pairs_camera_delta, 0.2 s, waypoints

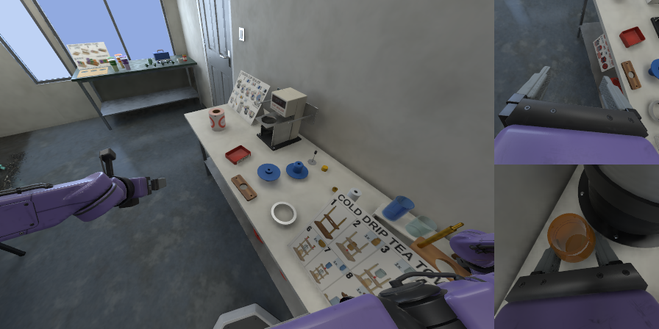R 779 386 548, 61 73 31, -43 64 -64, 61. L -318 63 528, -11 1 99, 99 -11 11, 94. Base. Camera 685, 0 -71 -70

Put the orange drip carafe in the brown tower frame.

R: position x=-5 y=-21 z=-14 rotation rx=+0.4 ry=+6.0 rz=+6.0 grip=-10 | L: position x=+0 y=-1 z=+0 rotation rx=+0.1 ry=+0.0 rz=+0.0 | base forward=+0 left=+0 turn_left=+0.0
